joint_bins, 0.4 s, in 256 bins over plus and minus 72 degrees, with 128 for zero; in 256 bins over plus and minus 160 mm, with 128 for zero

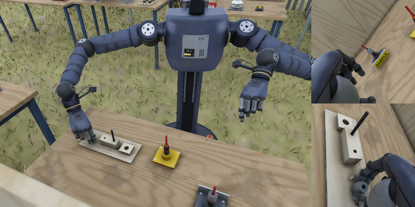R joints 43 79 -50 88 105 -53 -40, 514 -449 29, 0 0 -100, 78 62 0, 19, tips 16 30 123, 23 64 125, 6 64 124, -10 40 64, -21 39 58. L joints 55 57 -45 132 50 -69 27, 511 168 184, 37 -1 -93, -77 56 -31, 28, tips 15 -17 125, 15 -76 125, 6 -43 74, -10 -40 66, -21 -39 59. Torso joints 675. Base. Camera 1086 -73 705, -77 -11 -64, -10 99 -4

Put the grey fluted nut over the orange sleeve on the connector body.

129 129 129 129 128 126 129 8 131 156 117 126 114 123 127 114 122 128 128 124 129 128 124 128 128 128 128 128 128 128 74 128 128 128 128 128 128 128 128 128 128 128 128 128 128 128 128 128 128 128
